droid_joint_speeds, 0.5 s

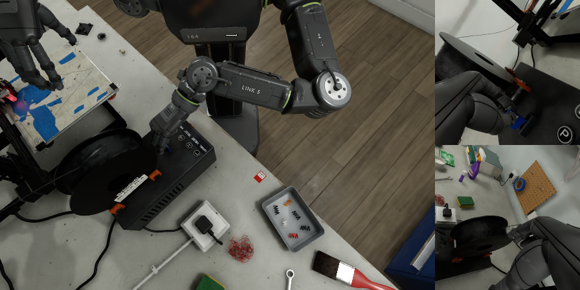R joints 2 138 36 108 124 -70 41, 418 -224 422, 0 0 -100, 100 0 0, 81, tips 13 -10 103, 18 89 104, 3 90 105, -11 90 102, -24 88 86. L joints 75 17 -73 118 39 -71 40, 458 -117 166, 32 -15 -94, -54 79 -31, 0, tips 12 -38 102, 18 -48 106, 2 -49 106, -11 -62 102, -23 -67 92. Torso joints 750. Camera 686 60 715, -36 -7 -93, -2 100 -7

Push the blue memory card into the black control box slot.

[0.00, 0.01, 0.00, 0.00, 0.00, 0.00, 0.00, 0.00, 0.000, 0.000, 0.000, 0.000, 0.000, 0.000, 0.000, 0.000, 0.000, 0.000, 0.000, 0.000, 0.000, 0.000, 0.000, 0.17, -0.08, -0.21, 0.02, -0.15, -0.15, 0.28, 1.00, 0.013, 0.002, 0.001, 0.000, 0.000, 0.000, 0.001, 0.009, -0.002, 0.000, 0.000, 0.000, 0.000, 0.000, 0.000, 0.000]
